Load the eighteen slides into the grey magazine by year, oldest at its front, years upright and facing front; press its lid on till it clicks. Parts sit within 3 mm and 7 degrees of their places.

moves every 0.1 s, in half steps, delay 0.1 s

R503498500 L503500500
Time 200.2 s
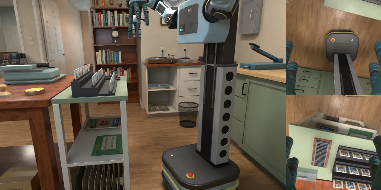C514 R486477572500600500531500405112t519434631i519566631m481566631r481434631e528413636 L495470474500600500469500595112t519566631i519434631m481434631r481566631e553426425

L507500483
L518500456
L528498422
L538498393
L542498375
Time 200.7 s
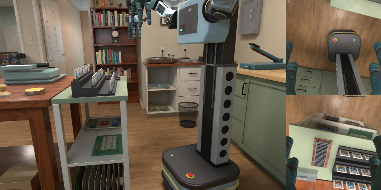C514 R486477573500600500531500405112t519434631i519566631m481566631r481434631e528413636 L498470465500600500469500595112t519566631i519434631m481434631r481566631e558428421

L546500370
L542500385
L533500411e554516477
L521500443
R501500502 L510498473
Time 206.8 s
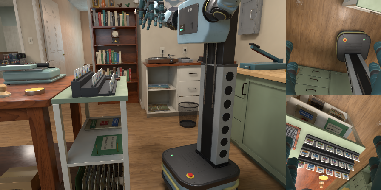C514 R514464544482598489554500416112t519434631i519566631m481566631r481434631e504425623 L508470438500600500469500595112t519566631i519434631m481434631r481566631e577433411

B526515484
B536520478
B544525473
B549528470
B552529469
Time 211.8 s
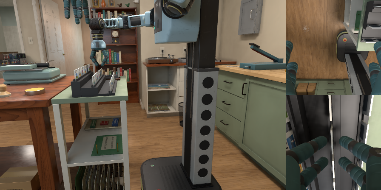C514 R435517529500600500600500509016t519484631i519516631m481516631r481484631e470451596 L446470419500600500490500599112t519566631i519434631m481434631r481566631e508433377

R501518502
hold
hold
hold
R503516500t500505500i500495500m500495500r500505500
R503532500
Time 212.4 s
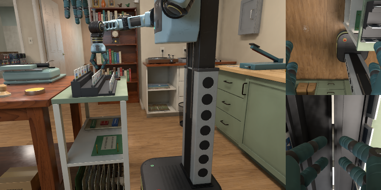C514 R435521529500600500599499511016t519484631i519516631m481516631r481484631e470453596 L446470419500600500490500599112t519566631i519434631m481434631r481566631e508433377

R503532500t500505500i500495500m500495500r500505500
R501520502t500505500i500495500m500495500r500505500
Rt500505500i500495500m500495500r500505500
R503496500t500505500i500495500m500495500r500505500
R503470500t500503500i500497500m500495500r500505500
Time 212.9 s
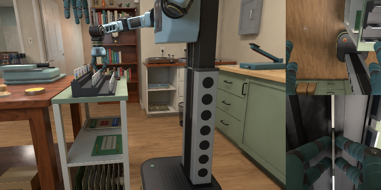C514 R435526529501600500599499511002t519491631i519509631m481509631r481491631e470455595 L446470419500600500490500599112t519566631i519434631m481434631r481566631e508433377

R501440502t500509495i500486493m500487493r500513493
R505414511t500517489i500473483m500474483r500526483e512462514
R511404526t500523485i500465474m500466474r500534474
R525422556
R535454585500502500500t500521487i500467476m500467476r500532476
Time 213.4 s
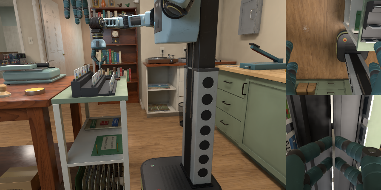C514 R436513531500600500599500511000t519494630i519507631m481507631r481494630e472450598 L446470419500600500490500599112t519566631i519434631m481434631r481566631e508433377

R545494606
R547524613
R547542613
R546546612
R546546612
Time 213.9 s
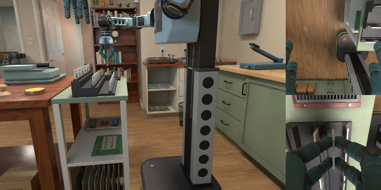C514 R444511552499600499600501510000t519494630i519507631m481506630r481494630e490451614 L446469419500600500490500599112t519566631i519434631m481434631r481566631e508433377

R546544607
R539538590
R529528565
R516514537
hold
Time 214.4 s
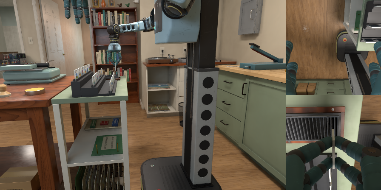C514 R453520574500600499600500510000t519494630i519507631m481506630r481494630e512454622 L446469419500600500490500599112t519566631i519434631m481434631r481566631e507433377

hold
hold
hold
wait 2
R504520502500498497500
R502540503499498496500
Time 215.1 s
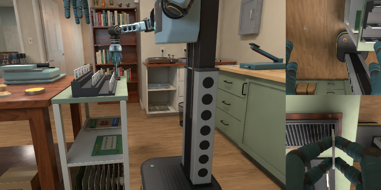C514 R453521576500600500600500510000t519494630i519507631m481506630r481494630e513454622 L446470419500600500490500599112t519566631i519434631m481434631r481566631e507433377

R502548503
R503542500
R503536500500500500500
R504534499
R503530500
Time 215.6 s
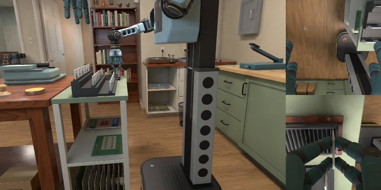C514 R453530576502600500599498511000t519494630i519507631m481506630r481494630e511455621 L446470419500600500490500599112t519566631i519434631m481434631r481566631e507433377

R503524500
R502514499
hold
hold
hold
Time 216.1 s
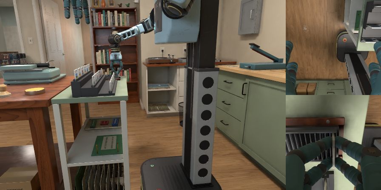C514 R454535576502600500599498511000t519494630i519507631m481506630r481494630e510455621 L446470419500600500490500599112t519566631i519434631m481434631r481566631e507433377

R503500500t500516492i500474483m500474483r500526484
Rt500505498i500490496m500490496r500509496
Rt500499500i500501500m500501500r500499500
R502496499t500497500i500503500m500503500r500497500
R502476499t500496500i500505500m500505500r500496500
R499454498t500492500i500508500m500508500r500492500
R488446489
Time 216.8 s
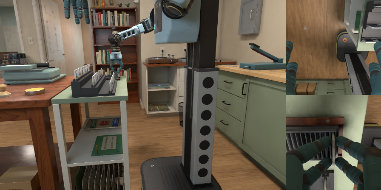C514 R454533576502600500599498511005t519490630i519511631m481511631r481490631e510455621 L446470419500600500490500599112t519566631i519434631m481434631r481566631e507433377

R473450475i500504500m500504500r500495500
R449456455r500498500
R429456440t500500501e411490474
R418454428500500503500e399484463
R416456425e396484453
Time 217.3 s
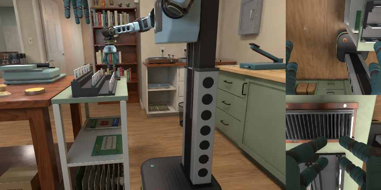C514 R444522568503600500599497511016t519484631i519516631m481516631r481484631e501454619 L446469419500600500490500599112t519566631i519434631m481434631r481566631e507433377

R416456425e401484442
R416456425e405486437
R413460424500500503500e409484429
R414468426
R429484437501500504500
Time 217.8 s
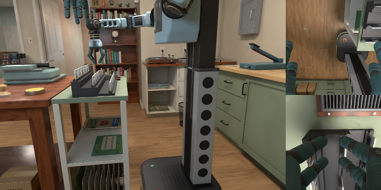C514 R424513551502600500599498511016t519484631i519516631m481516631r481484631e480450606 L446469419500600500490500599112t519566631i519434631m481434631r481566631e508433377

R448502453
R473508475
R489506491
hold
hold
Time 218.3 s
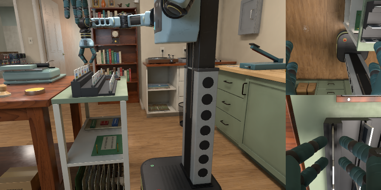C514 R415513543500600500599500511016t519484631i519516631m481516631r481484631e470450596 L446470419500600500490500599112t519566631i519434631m481434631r481566631e508433377

hold
R503518500t500506500i500495500m500495500r500505500
R503534500
R504534502t500506500i500495500m500495500r500505500
R502520503t500506500i500495500m500495500r500505500
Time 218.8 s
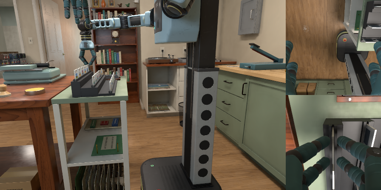C514 R415516543500600500599500511007t519489631i519512631m481512631r481488631e470451596 L446470419500600500490500599112t519566631i519434631m481434631r481566631e508433377

Rt500506500i500495500m500495500r500505500
R503496500i500495500m500495500r500505500
R502470499t500501499i500500499m500499500r500505500
R505446504t500510495i500486493m500486493r500513494
R529440524t500519489i500473484m500473484r500525485
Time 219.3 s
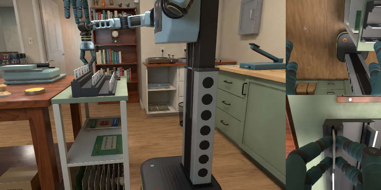C514 R415515543500600500599500511001t519493632i519510632m481509632r481492632e470451596 L446470419500600500490500599112t519566631i519434631m481434631r481566631e508433377

R558452548t500525484i500464475m500464474r500533475
R584482571i500465475m500466475
R595510583t500523485
R601530588
R602538587
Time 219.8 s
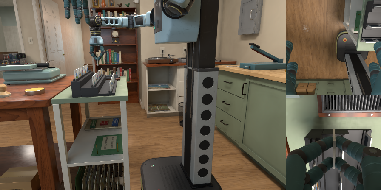C514 R429510556499600500599501511000t519495630i519508631m481507631r481494631e482450608 L446469419500600500490500599112t519566631i519434631m481434631r481566631e508433377

R602542587
R599542582
R581540568
R560534548
R533522526
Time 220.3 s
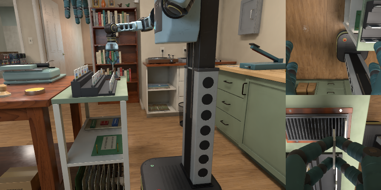C514 R449519574499600500599501510000t519495630i519508631m481507631r481494631e507453621 L446469419500600500490500599112t519566631i519434631m481434631r481566631e508433377

R515510511
hold
hold
hold
R500520500499498498500
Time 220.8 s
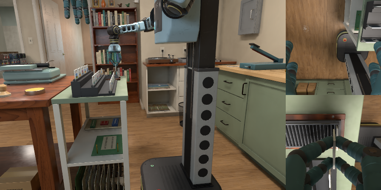C514 R452521576500600500599500511000t519495630i519508631m481507631r481494631e512454622 L446470419500600500490500599112t519566631i519434631m481434631r481566631e507433377

R498538501498496497500
R500544500
R503538500
R503526500t500522487m500466475
R503518500
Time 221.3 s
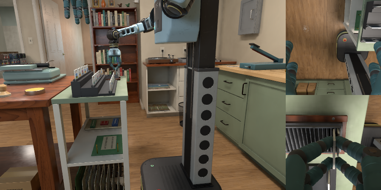C514 R451529576502600499599498512000t519495630i519508631m481507631r481494631e510454621 L446470419500600500490500599112t519566631i519434631m481434631r481566631e507433377

hold
R502504499
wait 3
Rt500512494i500481490m500481489r500518490
R503500500t500499500i500499500m500499500r500499500
Rt500498500i500502500m500502500r500498500
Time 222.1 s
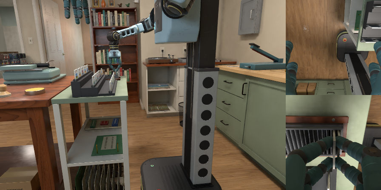C514 R451530576502600499599499512000t519495631i519508631m481507631r481494631e510455621 L446470419500600500490500599112t519566631i519434631m481434631r481566631e507433377

R502498496t500496500i500504500m500504500r500496500
R500488478t500492499i500508499m500508499r500492499
R498478455t500491500i500509500m500509500r500492500
R494474421t500494500i500504500m500505500r500494500
R492474394r500498500e418494474 Le498500501
